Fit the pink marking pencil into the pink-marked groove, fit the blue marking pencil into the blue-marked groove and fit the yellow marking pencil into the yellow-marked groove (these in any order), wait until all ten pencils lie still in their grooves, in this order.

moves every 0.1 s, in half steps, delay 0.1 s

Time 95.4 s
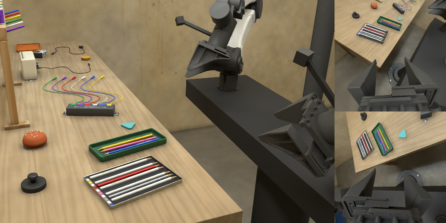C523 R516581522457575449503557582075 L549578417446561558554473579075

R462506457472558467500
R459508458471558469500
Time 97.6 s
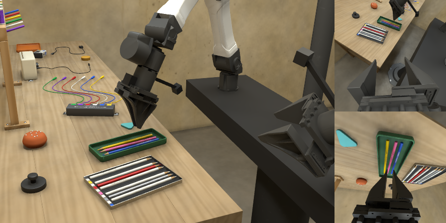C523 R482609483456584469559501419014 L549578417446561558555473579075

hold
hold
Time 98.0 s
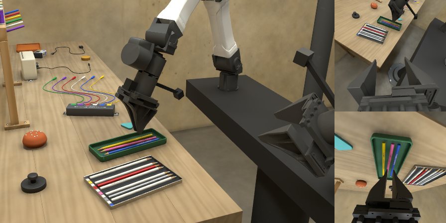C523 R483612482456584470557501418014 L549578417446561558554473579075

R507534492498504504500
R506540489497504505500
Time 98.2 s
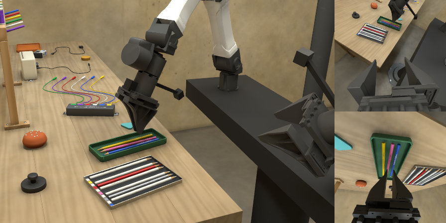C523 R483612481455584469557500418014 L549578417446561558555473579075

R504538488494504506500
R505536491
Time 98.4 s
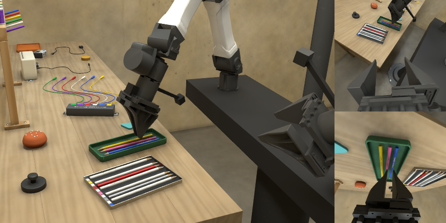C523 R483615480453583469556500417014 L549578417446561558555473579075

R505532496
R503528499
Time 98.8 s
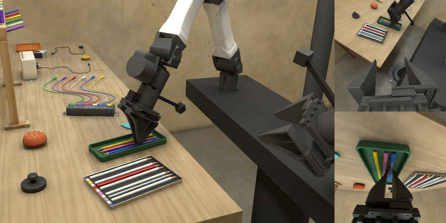C523 R483619479451581467555499417014 L549578417446561558555473579075

hold
hold
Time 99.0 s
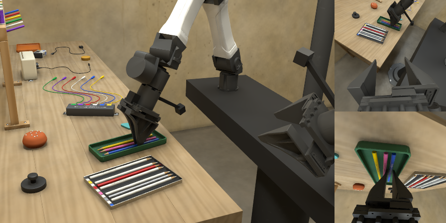C523 R483620479451581467555499417014 L549578417446561558554473579075

R505518503503502499493
hold
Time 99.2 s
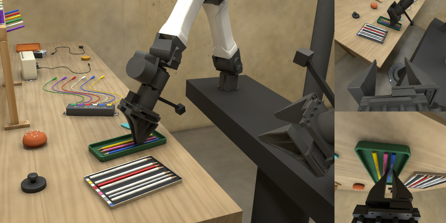C523 R483620479451581467555499417012 L549578417446561558555473579075

hold
hold
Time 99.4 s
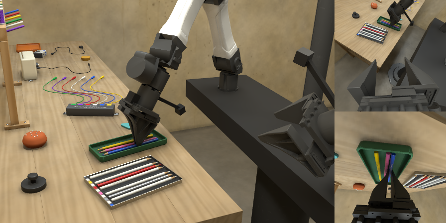C523 R483620479451580467555499416006 L549578417446561558555473579075

hold
hold
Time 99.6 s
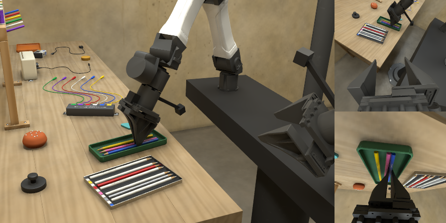C523 R483620479451580467555499416006 L549578417446561558555473579075

hold
hold
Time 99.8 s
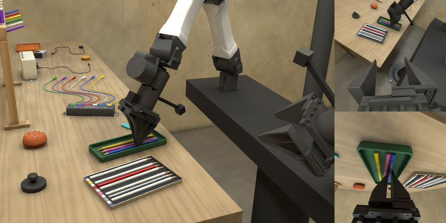C523 R483620479451580467555499416006 L549578417446561558555473579075

R501488498500502500500
R498458492496502503500
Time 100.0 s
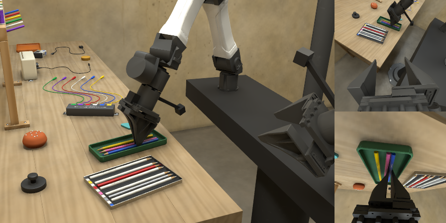C523 R483619479451580467555499416006 L549578417446561558555473579075

R500434487
R501420473
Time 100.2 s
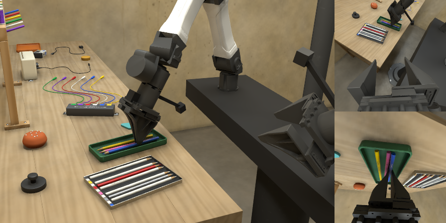C523 R483617479451581468555500416006 L549578417446561558554473579075

R505436444495500504500
R513464416498500504500
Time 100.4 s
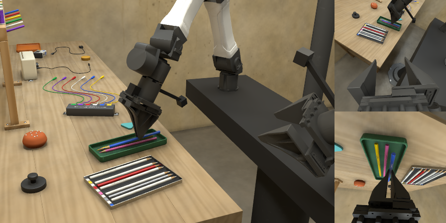C523 R484612477451581468555500416006 L549578417446561558555473579075

R519488401500500500500
R523506399
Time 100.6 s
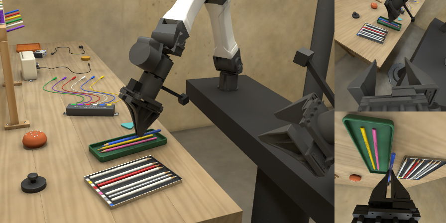C523 R485608468450580466555499417006 L549578417446561558555473579075

R527516403504500497500
R532516403
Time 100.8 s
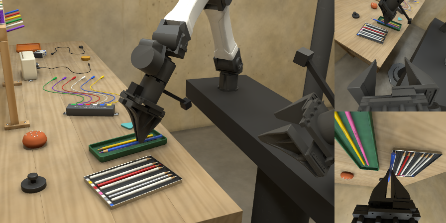C523 R487608457451580465555498417006 L549578417446561558554473579075

R531514401504498497500
R528510402
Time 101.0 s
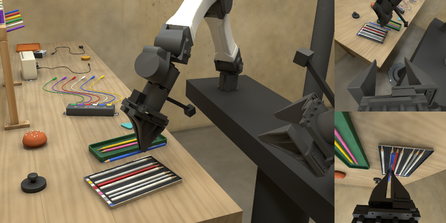C523 R489608448451580466556498417006 L549578417446561558554473579075

R527512408
R525516420501500498500
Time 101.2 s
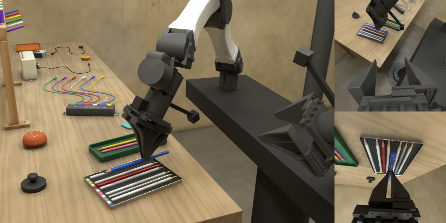C523 R491608438452580465556498417006 L549578417446561558554473579075

R525530441500500500500
R524538460500500500500
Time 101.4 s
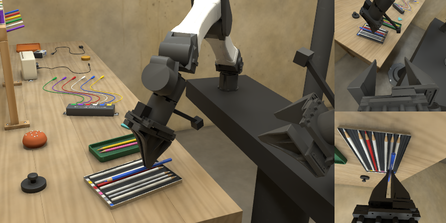C523 R493609430452580463557496418006 L549578417446561558555473579075

R520532484502502501500
R514518499500502500500
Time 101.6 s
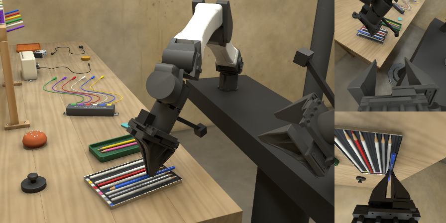C523 R496612427452579463557496418006 L549578417446561558554473579075

hold
hold
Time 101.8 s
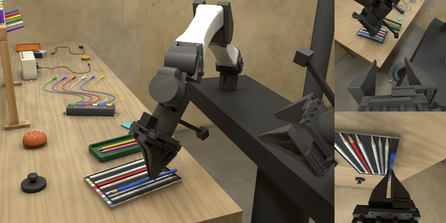C523 R496613427452579463557496418006 L549578417446561558554473579075

hold
hold
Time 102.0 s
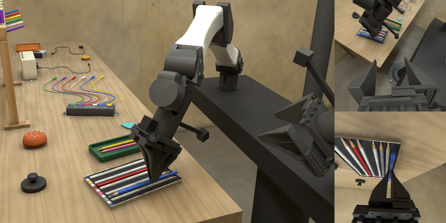C523 R496614428452580464557497418006 L549578417446561558554473579075

R505500498
R510506499497500501500
R510508499
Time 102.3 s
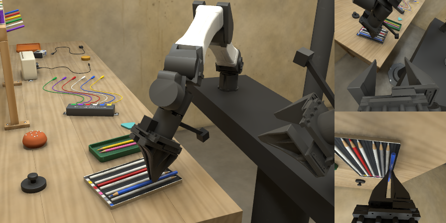C523 R497614428452580464557497418006 L549578417446561558555473579075

R508500498
R507490495
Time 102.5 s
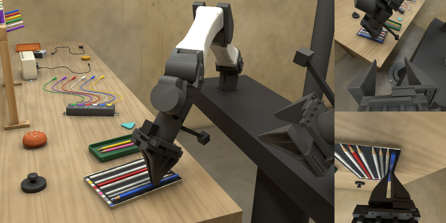C523 R497617428452580465557497418006 L549578417446561558554473579075

R507490495
R507486495
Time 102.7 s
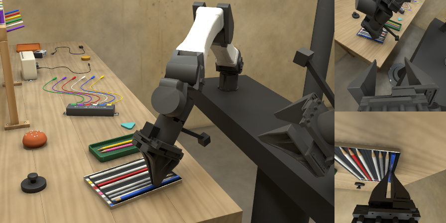C523 R498618428452580464557497418006 L549578417446561558554473579075

R507484495
hold
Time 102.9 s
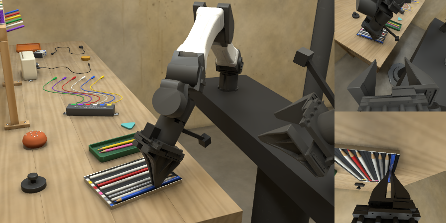C523 R498618428452580464557497418006 L549578417446561558555473579075

hold
R506486494495500502503
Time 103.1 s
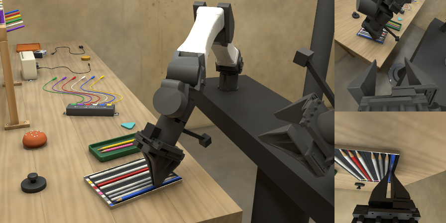C523 R498618429452580464557497418006 L549578417446561558554473579075

hold
hold
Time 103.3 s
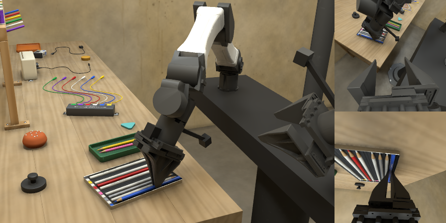C523 R498618429452580464557497418009 L549578417446561558554473579075

hold
hold
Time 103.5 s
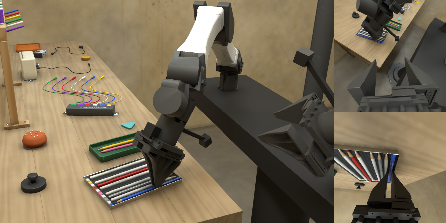C523 R498618429452580464557497418009 L549578417446561558554473579075

hold
R506468494
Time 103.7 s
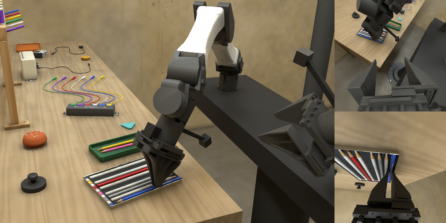C523 R498618429452580464557497418009 L549578417446561558554473579075

R505450496
R497436514500500500500
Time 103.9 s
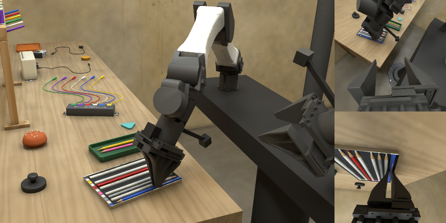C523 R498618429452580464557497418009 L549578417446561558555473579075

R487428536500500500500
R477434560496500500500
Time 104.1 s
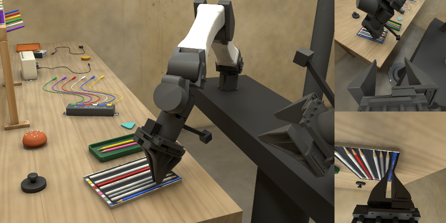C523 R498615431452581466557498418009 L549578417446561558555473579075

R465452586493504501506
R457474604
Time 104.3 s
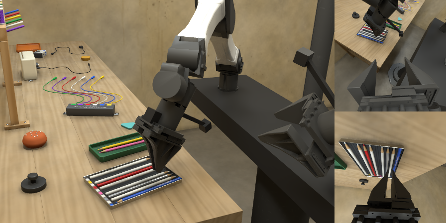C523 R497610435453581465557498418009 L549578417446561558554473579075

R459488610497504501500
R462494612500504500500
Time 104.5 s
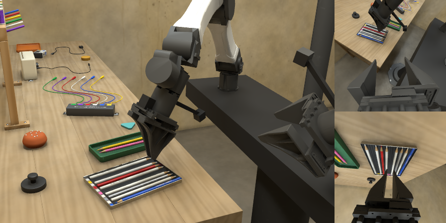C523 R493608445452580465555497417015 L549578417446561558555473579075

R467494607
R469492604497502501500
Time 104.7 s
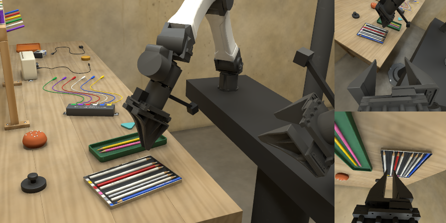C523 R489608456451581467553498415015 L549578417446561558555473579075

R468492592496502503500
R470500572496502503500
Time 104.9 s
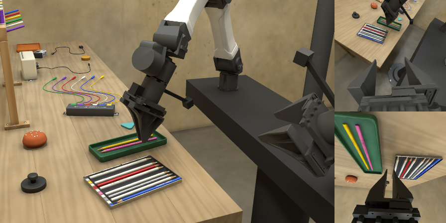C523 R486609467451581468552498415015 L549578417446561558554473579075

R475514555
R482530538500500500500
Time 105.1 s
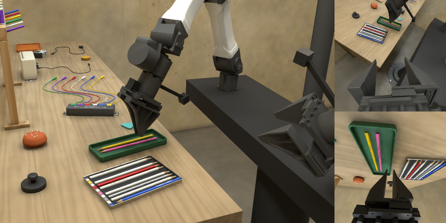C523 R483609475450581468551498414015 L549578417446561558555473579075

R490538527504500497500
R493526512
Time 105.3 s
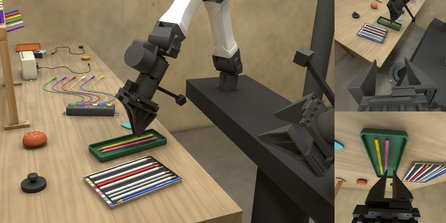C523 R482613479451581469551498414015 L549578417446561558555473579075

hold
hold
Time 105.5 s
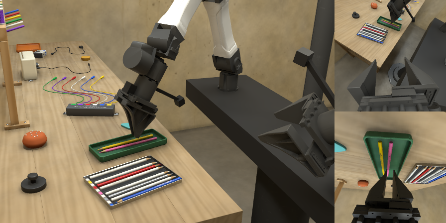C523 R481614480450581469551498414015 L549578417446561558555473579075

hold
R498528512505500498500
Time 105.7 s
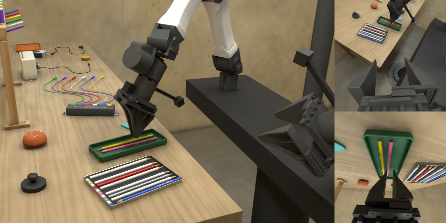C523 R480613480450581469551498414015 L549578417446561558555473579075

R495538518507500499500
R495542518
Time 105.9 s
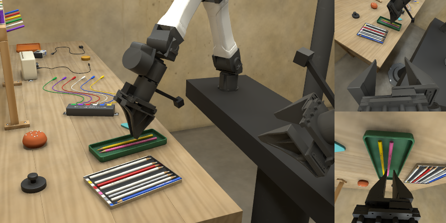C523 R480615480450581470550499414015 L549578417446561558554473579075

R495538513504500500500
R496530507
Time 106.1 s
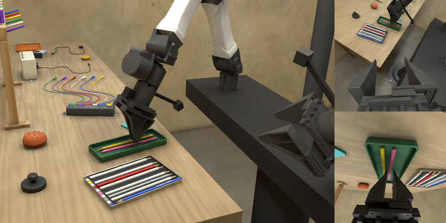C523 R480618481450582471551500414015 L549578417446561558554473579075

R496524507
R498520508
